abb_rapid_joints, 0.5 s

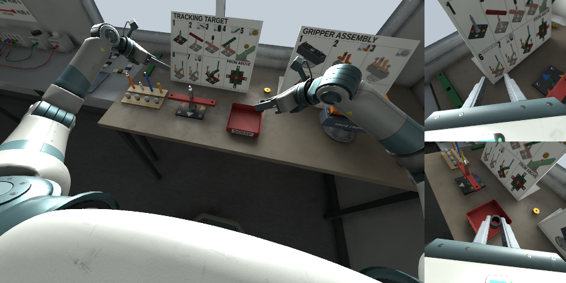R joints 59 39 -57 125 -122 76 26, 597 -62 126, 43 50 -76, 76 -65 0, 28. L joints 48 50 -29 82 -104 68 -23, 778 414 106, 58 -40 -71, -57 -82 0, 52. Torso joints 649. Base. Camera 124 17 561, 53 13 -84, 23 -97 0
T_ROB_R: MoveAbsJ [59.2,39.0,-57.3,125.3,-121.6,75.8,25.9], vmax, fine, tool0;
T_ROB_R: g_MoveTo 28.3;
T_ROB_L: MoveAbsJ [48.1,49.8,-28.6,81.7,-104.2,68.3,-22.8], vmax, fine, tool0;
T_ROB_L: g_MoveTo 51.7;
Set_torso [649.5];
Set_base [0.0,0.0,0.0];

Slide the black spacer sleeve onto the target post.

T_ROB_R: MoveAbsJ [67.0,20.9,-60.6,111.4,-120.2,77.9,21.5], vmax, fine, tool0;
T_ROB_R: g_MoveTo 18.5;
T_ROB_L: MoveAbsJ [48.1,49.8,-28.5,81.8,-104.1,68.3,-22.9], vmax, fine, tool0;
